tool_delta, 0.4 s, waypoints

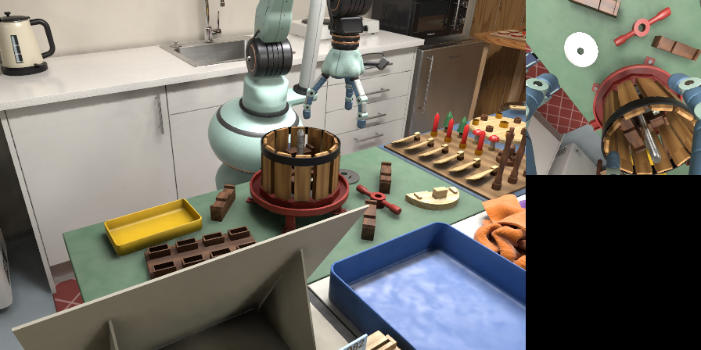R 175 364 995, -2 100 -3, -46 -4 -89, 131, tips 0 -74 146, 63 36 147, -64 37 147. Base. Camera 576, 0 47 88, 100 1 0

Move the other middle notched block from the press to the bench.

R426561480500503411499t500499500i500500500m501499500 B500499500
